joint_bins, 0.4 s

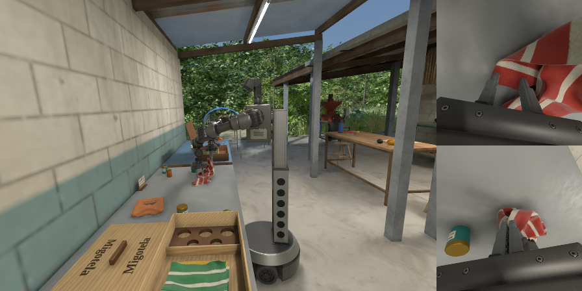R joints 80 30 -97 106 -60 -4 104, 477 -96 136, -2 38 -93, -85 48 21, 2. L joints 76 -1 -113 61 -64 -1 75, 548 50 15, 0 0 -100, -98 -19 0, 37. Torso joints 819. Base. Camera 25 1670 602, 21 -96 -19, -98 -20 -5

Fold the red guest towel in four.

128 128 128 127 128 128 128 4 127 127 127 124 129 129 126 69 128 128 128 128
